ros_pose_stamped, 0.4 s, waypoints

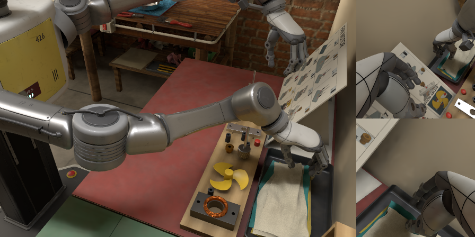R 863 84 82, 19 5 -98, 98 10 19, 30, tips 15 27 134, 25 73 136, 7 74 136, -11 74 131. L 746 286 233, 1 -7 -100, -91 42 -4, 39, tips 14 -23 134, 25 -79 136, 7 -79 135, -11 -80 132. Base. Camera 785 -551 677, -30 72 -63, 92 39 1
right_pose: {position: {x: 0.8634, y: 0.0842, z: 0.0824}, orientation: {x: 0.664, y: 0.741, z: 0.082, w: 0.052}}
right_gripper: {position: 0.0302}
right_thumb: {thumb_x: 0.0147, thumb_y: 0.0273, thumb_z: 0.1343}
right_index: {index_x: 0.0247, index_y: 0.0731, index_z: 0.1358}
right_middle: {middle_x: 0.0066, middle_y: 0.0744, middle_z: 0.1357}
right_ring: {ring_x: -0.0113, ring_y: 0.0742, ring_z: 0.1314}
left_pose: {position: {x: 0.7463, y: 0.2861, z: 0.2325}, orientation: {x: 0.539, y: -0.842, z: 0.031, w: 0.012}}
left_gripper: {position: 0.0393}
left_thumb: {thumb_x: 0.0141, thumb_y: -0.0232, thumb_z: 0.1342}
left_index: {index_x: 0.0251, index_y: -0.0788, index_z: 0.1356}
left_middle: {middle_x: 0.0068, middle_y: -0.0786, middle_z: 0.1353}
left_ring: {ring_x: -0.0113, ring_y: -0.0795, ring_z: 0.1316}
base: {forward: 0.0000, left: 0.0000, turn_left: 0.000}

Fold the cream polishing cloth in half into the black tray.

right_pose: {position: {x: 0.8679, y: 0.0974, z: 0.0530}, orientation: {x: 0.665, y: 0.741, z: 0.082, w: 0.052}}
right_gripper: {position: 0.0303}
right_thumb: {thumb_x: 0.0148, thumb_y: 0.0272, thumb_z: 0.1347}
right_index: {index_x: 0.0247, index_y: 0.0733, index_z: 0.1358}
right_middle: {middle_x: 0.0066, middle_y: 0.0736, middle_z: 0.1350}
right_ring: {ring_x: -0.0113, ring_y: 0.0747, ring_z: 0.1314}
left_pose: {position: {x: 0.7463, y: 0.2862, z: 0.2325}, orientation: {x: 0.539, y: -0.842, z: 0.031, w: 0.012}}
left_thumb: {thumb_x: 0.0144, thumb_y: -0.0234, thumb_z: 0.1342}
left_index: {index_x: 0.0251, index_y: -0.0789, index_z: 0.1356}
left_middle: {middle_x: 0.0067, middle_y: -0.0788, middle_z: 0.1353}
left_ring: {ring_x: -0.0112, ring_y: -0.0796, ring_z: 0.1316}
